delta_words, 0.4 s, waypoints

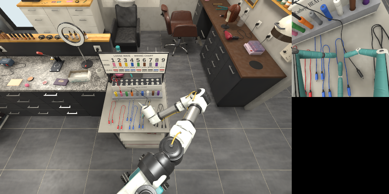R -20 1091 545, -13 86 49, 66 44 -60, 25, tips 0 -19 168, 16 10 168, -16 9 167. Base. Head -42 57. Camera 2044, 0 85 53, 100 0 0

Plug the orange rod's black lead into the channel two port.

R right 32 down 62 near 53 tipnear 21 ccw 3 tipright 6t500499500i500500500m500500500 B500500500 E500500
